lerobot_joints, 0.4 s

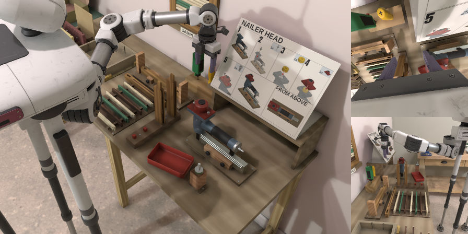R joints -44 103 80 89 76 99 128, 780 -18 287, 0 -1 -100, 8 -100 1, 69. Torso joints 675. Base. Camera -21 -823 1110, 44 55 -70, 78 -62 0
{"j1.pos": -44.4, "j2.pos": 103.3, "j3.pos": 80.3, "j4.pos": 89.4, "j5.pos": 76.2, "j6.pos": 99.3, "j7.pos": 128.1, "grip.pos": 63, "t1.pos": 674.8, "forward.pos": 0.0, "left.pos": 0.0, "turn_left.pos": 0.0}

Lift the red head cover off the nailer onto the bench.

{"j1.pos": -44.4, "j2.pos": 103.3, "j3.pos": 80.3, "j4.pos": 89.4, "j5.pos": 76.2, "j6.pos": 99.3, "j7.pos": 128.1, "grip.pos": 63, "t1.pos": 674.8, "forward.pos": -56.4, "left.pos": -55.7, "turn_left.pos": -0.1}
